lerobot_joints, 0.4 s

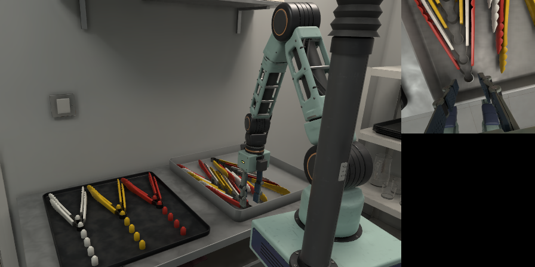R joints -3 28 -6 129 8 23 -21, 396 -18 54, 1 0 -100, 19 -98 0, 50. Torso joints 424. Base. Camera -447 525 614, 88 -36 -31, -37 -93 3
{"j1.pos": -2.7, "j2.pos": 27.6, "j3.pos": -6.2, "j4.pos": 129.5, "j5.pos": 7.7, "j6.pos": 22.9, "j7.pos": -20.7, "grip.pos": 36, "t1.pos": 424.4, "forward.pos": 0.0, "left.pos": 0.0, "turn_left.pos": 0.0}

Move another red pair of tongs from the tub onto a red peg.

{"j1.pos": -1.3, "j2.pos": 31.4, "j3.pos": -5.0, "j4.pos": 129.3, "j5.pos": 8.5, "j6.pos": 19.0, "j7.pos": -21.7, "grip.pos": 36, "t1.pos": 424.5, "forward.pos": 0.0, "left.pos": 0.0, "turn_left.pos": 0.0}
